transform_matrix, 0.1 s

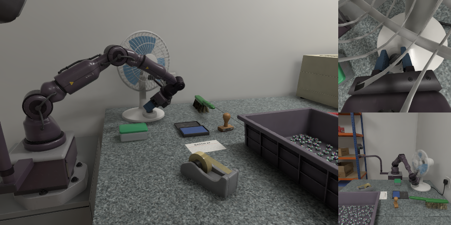R 390 219 64, -68 36 -64, 47 88 0, 30. Camera 253 -760 361, 22 92 -32, 97 -23 0
matrix: -0.560 0.474 -0.680 0.390 0.304 0.880 0.364 0.219 0.771 -0.003 -0.637 0.064; gripper: 0.030

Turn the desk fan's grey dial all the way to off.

matrix: -0.572 0.336 -0.748 0.391 0.203 0.942 0.268 0.220 0.795 0.001 -0.607 0.063; gripper: 0.026
